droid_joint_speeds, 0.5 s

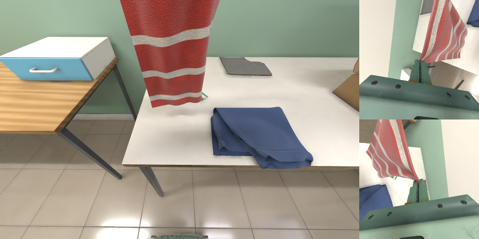R joints 159 26 -81 83 -120 108 -68, 567 -91 496, 76 19 -62, 63 1 78, 3. L joints 150 29 -67 86 128 -122 8, 563 121 491, 76 -19 -63, -64 0 -77, 3. Torso joints 138. Base. Head 0 49. Camera 243 0 384, 66 0 -75, 0 -100 0

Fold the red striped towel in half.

[0.04, -0.07, 0.04, -0.17, -0.07, 0.01, -0.12, 0.99, 0.05, -0.08, 0.05, -0.18, -0.08, -0.01, -0.12, 1.00, 0.002, 0.000, 0.000, 0.000, 0.00, 0.00]
